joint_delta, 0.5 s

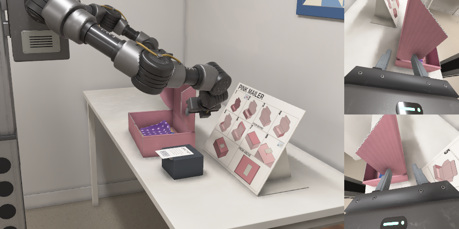R joints 52 40 -59 67 -60 27 22, 576 -206 957, 7 85 -53, 100 -8 0, 55. L joints 75 32 -116 59 -14 54 -131, 608 181 956, -6 -85 -52, -100 8 0, 55. Torso joints 869. Base. Camera -32 -1623 1412, 33 90 -29, 94 -34 1

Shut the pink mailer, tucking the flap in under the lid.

R493493507516507484513500 L500499505522500477505499 B500500500
